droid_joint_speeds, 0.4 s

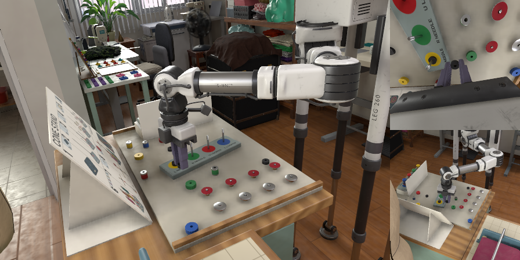R joints -51 96 89 99 84 90 127, 759 14 68, 1 0 -100, -8 100 0, 19. Torso joints 627. Base. Camera 1040 666 501, -41 -80 -44, -86 50 -10

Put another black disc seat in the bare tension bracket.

[0.02, 0.09, -0.19, 0.41, -0.16, 0.10, -0.41, 1.00, 0.000, 0.000, 0.000, 0.000]
